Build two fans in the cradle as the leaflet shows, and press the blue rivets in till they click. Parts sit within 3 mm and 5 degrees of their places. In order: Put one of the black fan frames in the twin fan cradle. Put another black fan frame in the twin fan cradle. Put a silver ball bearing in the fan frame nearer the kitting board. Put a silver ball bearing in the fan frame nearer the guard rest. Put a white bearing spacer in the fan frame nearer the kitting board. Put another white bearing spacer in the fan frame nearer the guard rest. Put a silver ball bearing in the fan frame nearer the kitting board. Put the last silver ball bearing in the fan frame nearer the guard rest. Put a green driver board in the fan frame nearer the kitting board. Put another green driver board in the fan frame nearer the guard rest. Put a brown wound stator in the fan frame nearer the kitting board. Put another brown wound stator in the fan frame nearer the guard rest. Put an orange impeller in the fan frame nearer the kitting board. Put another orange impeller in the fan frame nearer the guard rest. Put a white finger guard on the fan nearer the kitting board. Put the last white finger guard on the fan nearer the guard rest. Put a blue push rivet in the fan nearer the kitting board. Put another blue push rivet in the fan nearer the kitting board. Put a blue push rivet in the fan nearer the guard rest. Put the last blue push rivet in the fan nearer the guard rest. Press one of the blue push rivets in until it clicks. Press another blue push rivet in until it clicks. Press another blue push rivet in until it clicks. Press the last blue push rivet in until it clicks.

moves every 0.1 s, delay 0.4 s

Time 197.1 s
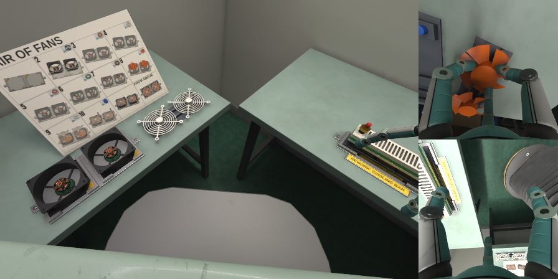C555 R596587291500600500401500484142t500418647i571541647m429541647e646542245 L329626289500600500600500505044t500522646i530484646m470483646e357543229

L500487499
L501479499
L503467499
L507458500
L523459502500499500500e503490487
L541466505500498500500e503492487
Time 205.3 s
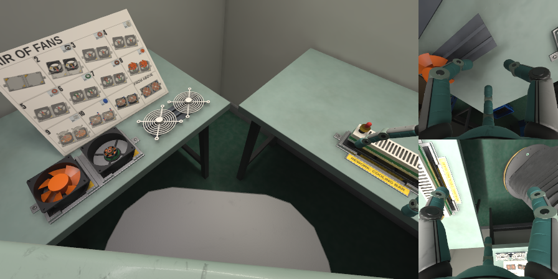C555 R596586291500600500401500484142t500418647i571541647m429541647e646542245 L333614279500600500579500561064t500540647i535480647m465480647e360538216

L450503482500488501500
L464508487500490501500
L477508491
L489506495500496501500
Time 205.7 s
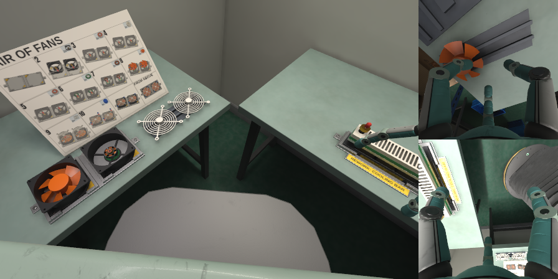C555 R596587291500600500401500484142t500418647i571541647m429541647e646542245 L313614272501600500569499573064t500540647i535480647m465480647e359540221

hold
hold
hold
hold
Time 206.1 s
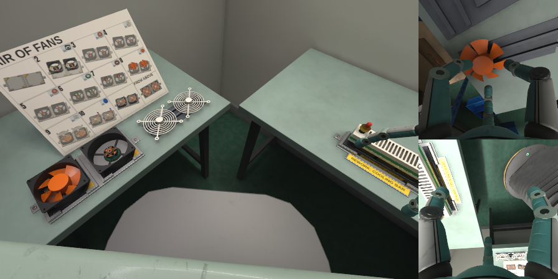C555 R596586291500600500401500484142t500418647i571541647m429541647e646542245 L304617269500600500562500578064t500540647i535480647m465480647e358543226

L501506500
L500513501500501500500
L501519501
L500520501
L501517500
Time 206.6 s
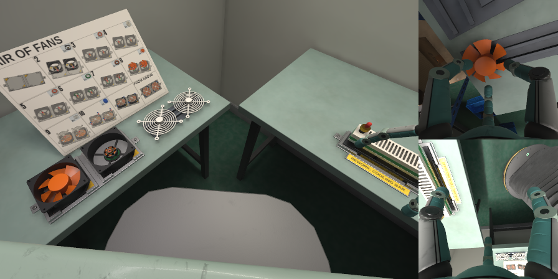C555 R596586291500600500401500484142t500418647i571541647m429541647e646542245 L303617269500600500562500579064t500540647i535480647m465480647e358543226

L501513500500500500500
L501508499
hold
hold
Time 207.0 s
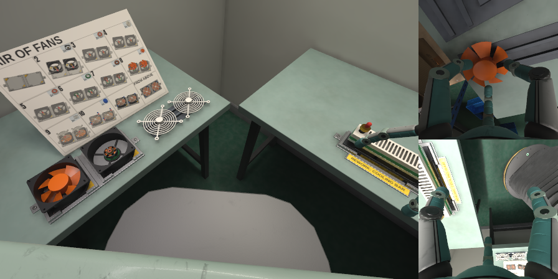C555 R596586291500600500401500484142t500418647i571541647m429541647e646542245 L303623269500600500562500578064t500540647i535480647m465480647e357545228

hold
hold
Lt500495500i496502500m504502500
Lm505503500
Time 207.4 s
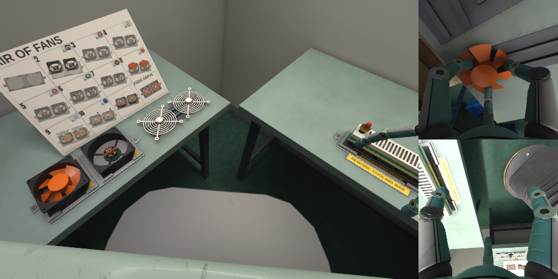C555 R596586291500600500401500484142t500418647i571541647m429541647e646542245 L303626269499600500562500578064t500540647i535480646m465480647e357546229

Lt500494500i496502500
Lt500494500i496502500m505503500
Lt500494500i496502500m501500500
Lt500494500i496502500
Lt500494499i500499500
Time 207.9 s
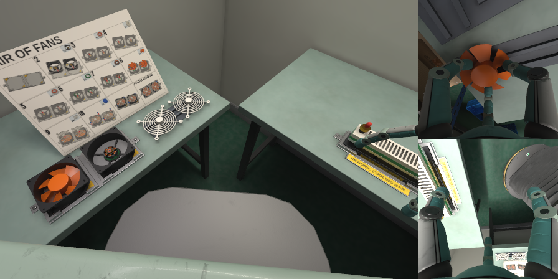C555 R596586291500600500401500484142t500418647i571541647m429541647e646542245 L303626269499600500562500578058t500536647i534481646m469482647e357546229

Lt500494499
Lt500495500
Lt500496500
Lt500498499i495502499m505503498
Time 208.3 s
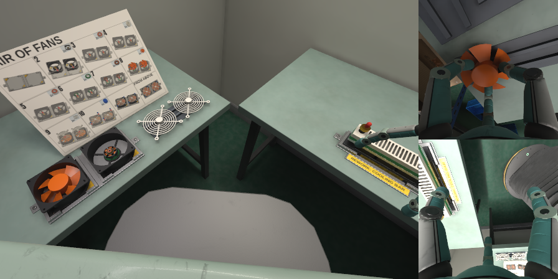C555 R596586291500600500401500484142t500418647i571541647m429541647e646542245 L303626269499600500562500578052t500529647i533482646m469483647e357546229

Lt500494497i489506498m512507496
Lt500489495i482510495m518511493
Lt500489495
Lt500489495
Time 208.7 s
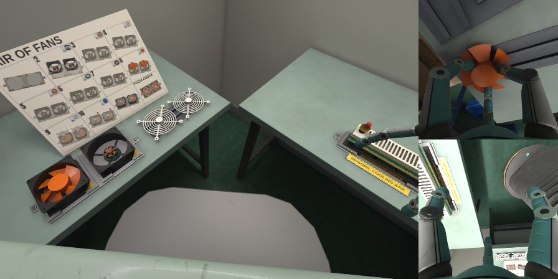C555 R596586291500600500401500484142t500418647i571541647m429541647e646542245 L303626270499600500562500578049t500524647i533481646m470482647e357546229

Li485507495
hold
hold
L501497499
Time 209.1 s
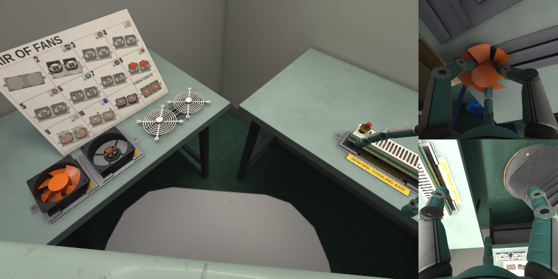C555 R596586291500600500401500484142t500418647i571541647m429541647e646542245 L303626269500600500562500578045t500523646i531484646m471484646e357546229

L501494499
L501487499
L501478499
L504465500
L509456503500499500500e503485488
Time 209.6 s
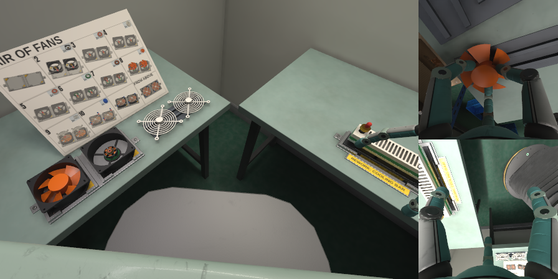C555 R596586291500600500401500484142t500418647i571541647m429541647e646542245 L303626269500600500562500578045t500523645i531483646m471484646e357546229

L526458511e504483482
L543467519500498500500e505486478
L557480526
L564489529500498500500
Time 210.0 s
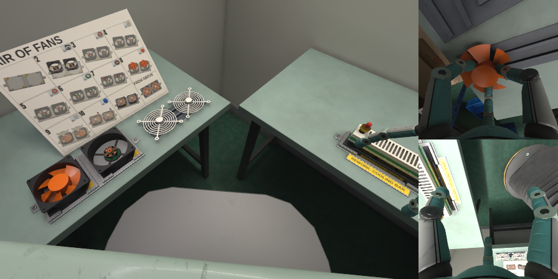C555 R596586291500600500401500484142t500418647i571541647m429541647e646542245 L304620269500600500562500578045t500523645i531483646m471484646e358543227

L567494530500498500500
L569497531500498500500e501499496
L569498531500498500500e499504502
L569498531501497499500
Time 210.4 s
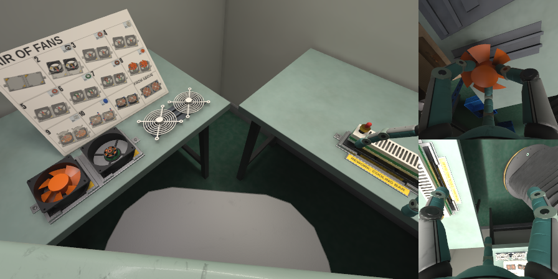C555 R596586291500600500401500484142t500418647i571541647m429541647e646542245 L315610275500600500561500579045t500523645i531483646m471484646e359539221

L568498531m517508494
L568498531501497499500
L568499531
L568499531500498500500
